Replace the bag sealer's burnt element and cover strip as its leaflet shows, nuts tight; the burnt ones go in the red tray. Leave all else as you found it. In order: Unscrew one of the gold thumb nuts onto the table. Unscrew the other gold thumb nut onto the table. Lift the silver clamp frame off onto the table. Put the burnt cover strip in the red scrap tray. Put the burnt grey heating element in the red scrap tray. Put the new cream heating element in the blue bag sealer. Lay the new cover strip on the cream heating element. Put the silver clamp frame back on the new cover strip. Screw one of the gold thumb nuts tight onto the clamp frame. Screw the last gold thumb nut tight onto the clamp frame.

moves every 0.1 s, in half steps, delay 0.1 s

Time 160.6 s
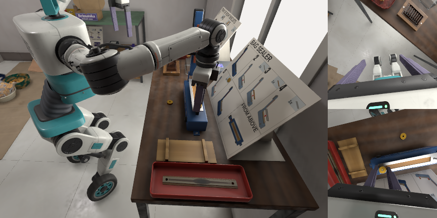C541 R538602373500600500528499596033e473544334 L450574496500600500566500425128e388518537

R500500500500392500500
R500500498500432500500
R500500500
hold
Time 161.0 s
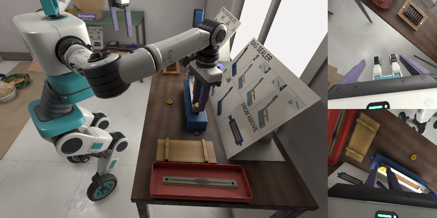C541 R538602373500600500466500594033e474546334 L450574496500600500566500425128e388518537

hold
R500500500500500500483
R500500500500502500500
R500500500500508500500
R500500500500522500500
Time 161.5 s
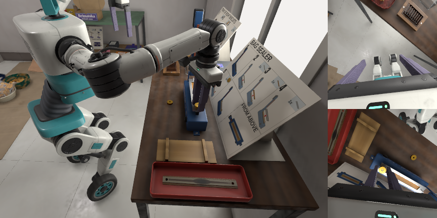C541 R538602373500600500467500595031e474546334 L450574496500600500567500425128e388518537

R500500500500558500500
R500500500500596500500
R500500500500614500500
R500500500500616500500
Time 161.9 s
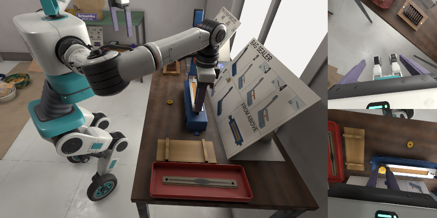C541 R538602373500600500519500598025e474544335 L450574496500600500567500425128e388518537

R500500500500616500500
R500500498500616500500e498492502
R500500498500616500500
R500500498500618500500
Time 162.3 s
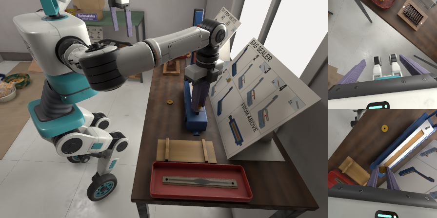C541 R538602373500600500588500548025e473542335 L450574496500600500567500425128e388518537

R500500498500618500500
R500500498500616500500
R500500498500616500500
R500500498500616500500
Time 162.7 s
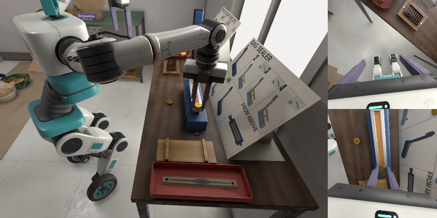C541 R538602373500600500593500462025e472538336 L450574496500600500567500425128e388518536

R498500498500616500500
R498500498500618500500
R498500498500618500500
R498500498500616500500
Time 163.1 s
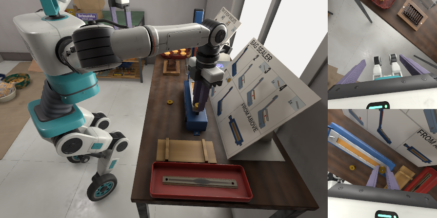C541 R538602373500600500529500404025e471532338 L450574496500600500566500425128e388518536

R498500500500616500500
R498500500500616502500
R498500500500616502500
R498500500500616500500
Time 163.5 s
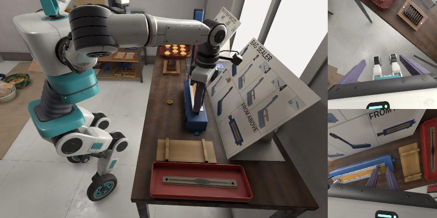C541 R538602373500600500445500417025e470525342 L450574496500600500566500425128e388518536

R498500500500616500500
R498500500500616500500
R498500500500616500500
R498500500500616500500
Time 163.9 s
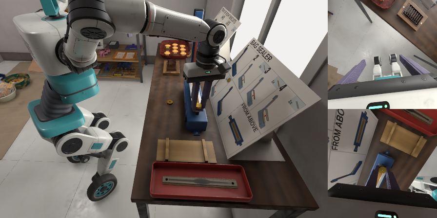C541 R538602373500600500401500490025e469517348 L450574496500600500567500425128e388518536

R500500500500616500500
R500500500500608500500
R500500500500568500500
R500500500500524500500
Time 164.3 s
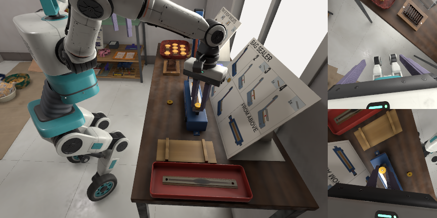C541 R538602373500600500424500565025e469510356 L450574496500600500567500425128e388518536

hold
hold
R500500500500498500510
R500500500500496500508
R500500500500492500500
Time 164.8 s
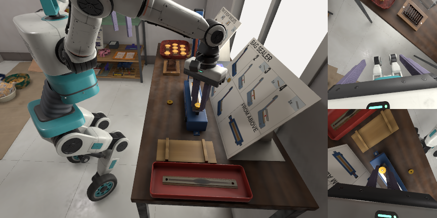C541 R538602373500600500427500568025e469509357 L450574496500600500566500425128e388518536

R500500500500480500500
R500500500500442500500
R500500500500404500500e503532458
R500500500500388500500
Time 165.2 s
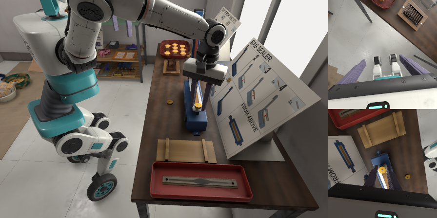C541 R538602373500600500409500541033e469511355 L450574496500600500566500425128e387518536

R500500500500384500500
R500500500498384500500
R500500500500384500500
R500500500500384500500
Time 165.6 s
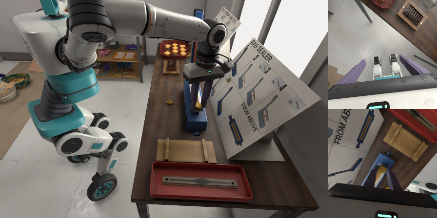C541 R538602373500600500410500456033e469519346 L450574496500600500567500425128e388518537

R500500500500384500500
R500500500500384500500
R500500500500384500500
R500500500500384500500
